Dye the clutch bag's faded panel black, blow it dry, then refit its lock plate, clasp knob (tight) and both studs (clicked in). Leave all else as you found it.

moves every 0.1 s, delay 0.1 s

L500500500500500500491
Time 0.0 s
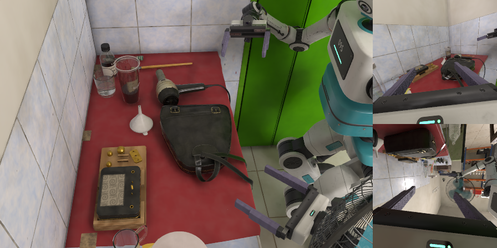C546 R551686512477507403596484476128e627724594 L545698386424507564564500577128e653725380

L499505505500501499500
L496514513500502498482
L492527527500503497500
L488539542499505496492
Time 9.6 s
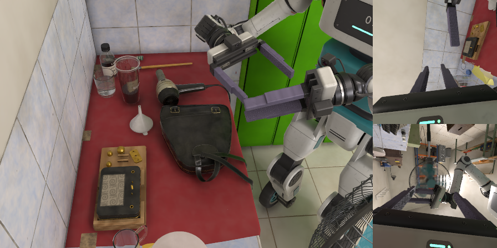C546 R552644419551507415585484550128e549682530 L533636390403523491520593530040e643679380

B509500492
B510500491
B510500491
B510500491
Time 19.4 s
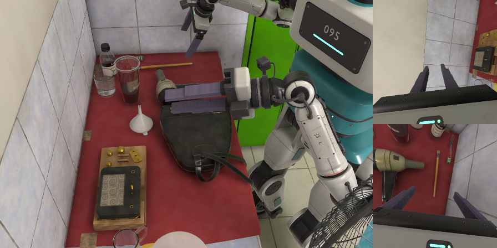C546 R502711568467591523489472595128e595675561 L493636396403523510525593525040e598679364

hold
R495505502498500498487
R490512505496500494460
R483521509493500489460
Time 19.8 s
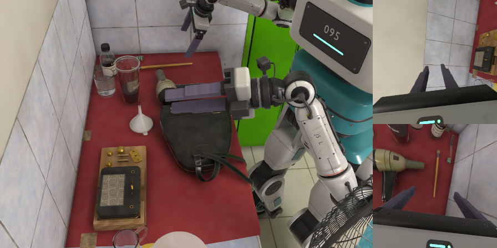C546 R501712568468592522488473596128e594675562 L493636396403523510525593525040e598679364

R476527512490500486460
R473530514489500485460
R474530514490500485460
R480531511492500488460
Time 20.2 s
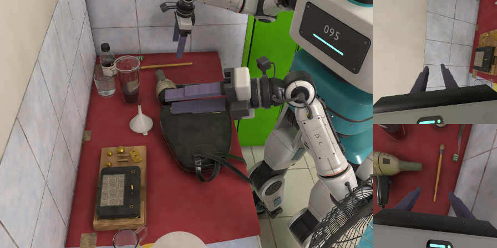C546 R492723573487599509484489598088e575671566 L493636397403523510525593525040e598679364

R486532507494500493460
R493533504497500497460
R497533501500499499480
R499528500
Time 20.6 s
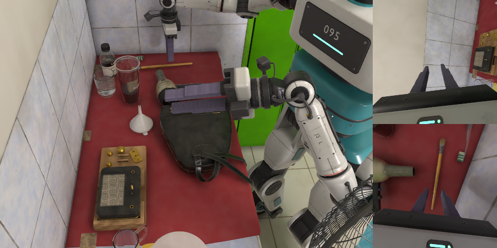C546 R485737577500600499484501599033e559668565 L493636396403523510525593525040e598679364

R500521500
R500514500
R500507500
R500502500
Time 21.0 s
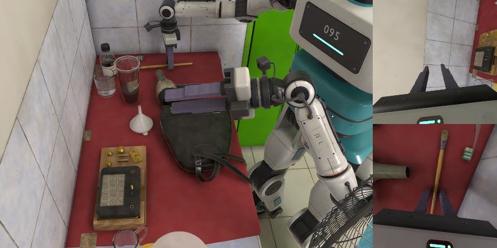C546 R485747577501600500483500599031e558671562 L493636396403523510525593525040e598679364

hold
hold
R500501500500501500468
hold
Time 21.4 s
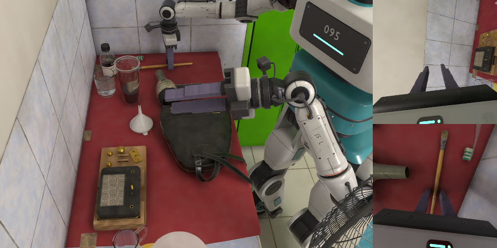C546 R485747577500600500483500599031e558671562 L493636396403523510525593525040e598679365

R500501500500500500500
hold
hold
hold
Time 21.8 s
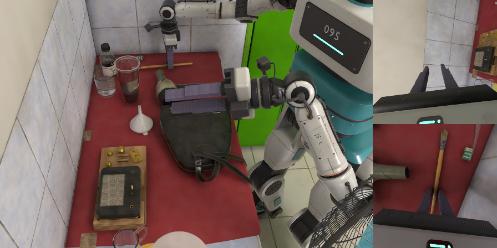C546 R485747577500600500483500599012e558671562 L493636396403523510525593525040e598679364

hold
hold
hold
hold
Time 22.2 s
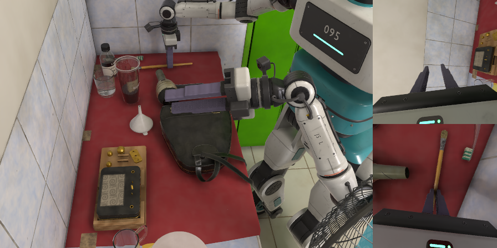C546 R485747577500600500483500599008e558671562 L493636396403523510525593525040e598679364

hold
R500496500
R501490500
R500478500
R500468500
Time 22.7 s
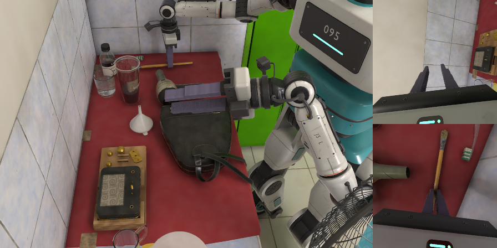C546 R485745577500600500483500599008e559671563 L493636397403523510525593525040e598679364

R500461500
R500457500500499500500
R498457498500496501500
R497461496501493503500
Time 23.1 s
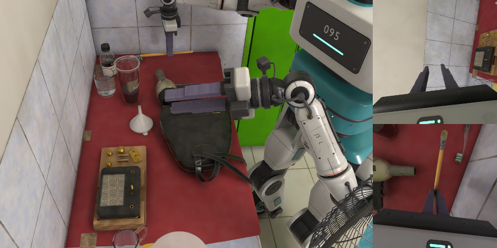C546 R485729577499600500483499599008e560666566 L493636396403523510525593525040e598679364

R494466493502487507500
R492470490503481510500
R490474487504476512500
R488477486505474513500
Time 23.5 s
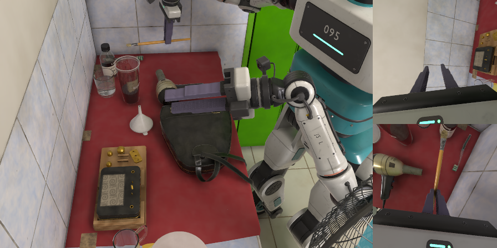C546 R483713574489599503465494593008e563664569 L493636396403523510525593525040e598679364

R487478485506473514500
R487477485507473514500
R487476485509474514500
R488476485511475514500
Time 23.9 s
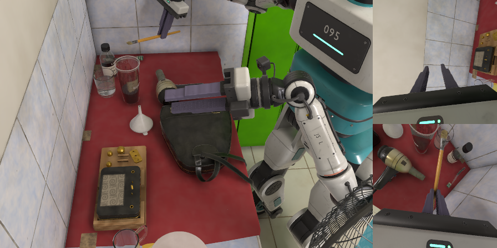C546 R478703567468595503434475570008e570665569 L493636396403523510525593525040e598679364

R488476485513476514500
R488475485514476514500
R488475486515477513500
R488475486516478513500
